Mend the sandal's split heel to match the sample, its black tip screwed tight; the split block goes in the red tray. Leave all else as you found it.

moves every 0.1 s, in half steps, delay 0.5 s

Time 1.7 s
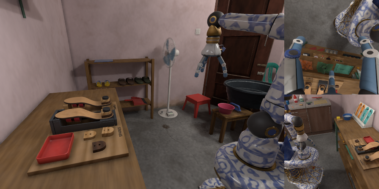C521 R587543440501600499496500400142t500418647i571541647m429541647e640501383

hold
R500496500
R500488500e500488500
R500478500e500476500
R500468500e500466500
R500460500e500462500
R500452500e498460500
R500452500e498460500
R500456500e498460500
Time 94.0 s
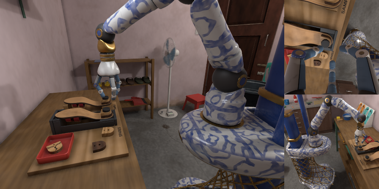C521 R467555402500600500600500500053t500465646i530516646m471519646e536463370

hold
R500500500
hold
hold
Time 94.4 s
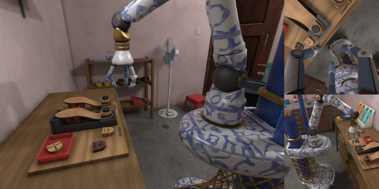C521 R480548405499600500591501542059t500463646i533519646m467519646e551455376

hold
hold
hold
hold
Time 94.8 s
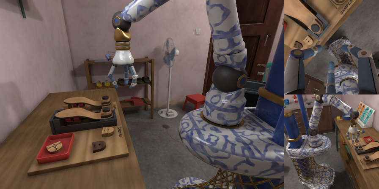C521 R480547405500600500590500543059t500463646i533519646m467519646e551455376

hold
hold
hold
hold
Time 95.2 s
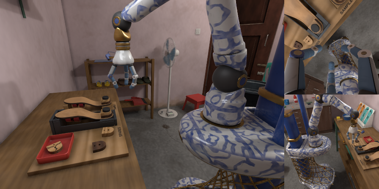C521 R480547405500600500590500543059t500463646i533519646m467519646e551455376

hold
hold
hold
hold
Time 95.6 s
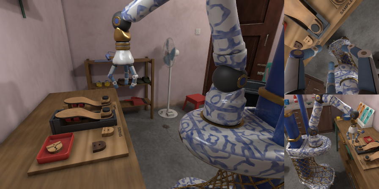C521 R480547405500600500590500543059t500463646i533519646m467519646e551455376

done
